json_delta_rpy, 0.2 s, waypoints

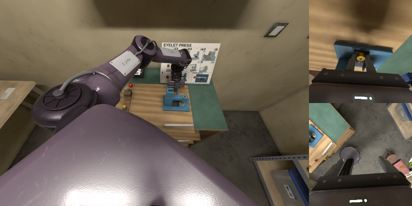R 415 -298 424, 0 0 -100, 0 -100 0, 110. L 537 209 56, -32 -30 -90, 68 -74 1, 28. Base. Head 40 59. Camera 108 43 686, 39 33 -86, 64 -77 0

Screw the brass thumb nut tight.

{"right": {"position": {"x": 0.2, "y": 0.2, "z": 0.0}}, "left": {"position": {"x": -0.6, "y": 0.1, "z": -0.1}, "rotation": {"roll": 0.4, "pitch": 0.2, "yaw": 0.0}}, "base": {"forward": 0.0, "left": -0.1, "turn_left": 0.0}}
